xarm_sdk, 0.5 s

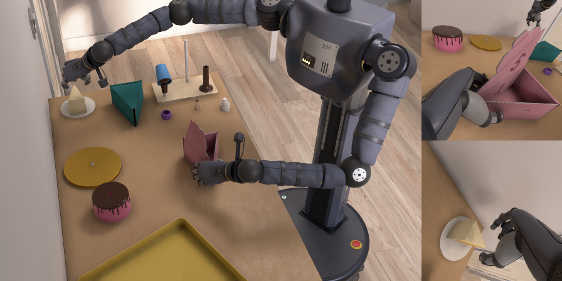R 568 -706 976, -26 -46 -85, 88 -48 -1, 36, tips 15 12 125, 16 81 125, 6 44 74, -10 40 66, -21 39 59. L 482 -129 900, -46 -61 -65, -80 61 0, 42, tips 15 -14 125, 21 -73 126, 4 -69 126, -13 -70 122, -28 -70 109. Base. Camera 1403 793 2167, -53 -52 -66, -70 71 0
right.set_servo_cartesian([567.8, -705.5, 976.2, -179.1, 31.9, 62.0])
right.set_gripper_position(317)
right.move_thumb(15.1, 11.7, 124.7)
right.move_index(15.6, 81.4, 125.3)
right.move_middle(6.0, 43.5, 73.7)
right.move_ring(-9.7, 39.9, 65.5)
right.move_little(-21.4, 39.4, 59.2)
left.set_servo_cartesian([481.5, -129.4, 899.5, -180.0, -49.6, -127.3])
left.set_gripper_position(371)
left.move_thumb(14.8, -14.1, 124.5)
left.move_index(20.9, -73.3, 126.0)
left.move_middle(4.3, -68.6, 125.8)
left.move_ring(-12.6, -70.4, 121.6)
left.move_little(-27.5, -69.7, 109.1)
base.move(0.0, 0.0, 0.0)

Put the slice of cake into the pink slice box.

right.set_servo_cartesian([571.2, -717.6, 934.3, -179.8, 32.8, 59.9])
right.set_gripper_position(364)
right.move_thumb(14.7, 8.3, 124.5)
right.move_index(15.1, 85.4, 125.3)
right.move_middle(6.0, 43.5, 74.8)
right.move_ring(-9.7, 40.8, 66.0)
right.move_little(-21.4, 38.4, 59.6)
left.set_gripper_position(210)
left.move_thumb(16.8, -38.0, 120.2)
left.move_index(21.0, -59.1, 122.6)
left.move_middle(4.3, -63.1, 123.1)
left.move_ring(-12.6, -64.4, 121.6)
left.move_little(-27.5, -65.4, 109.1)
